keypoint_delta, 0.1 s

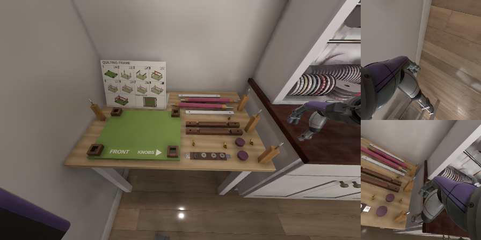R 391 315 252, 0 100 0, 29 0 96, 61, tips 15 9 124, 24 85 126, 6 85 125, -10 40 66. L -302 844 -294, 49 40 -78, 75 -64 15, 96, tips 15 12 123, 21 -106 124, 4 -106 125, -13 -107 122. Base. Head 13 47. Camera 1327, 0 73 68, 100 0 0

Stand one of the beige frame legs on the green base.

R502542499499499496500499505t500500500i500499500m500500500r500500500 L500500500500500500500500500 B500500500
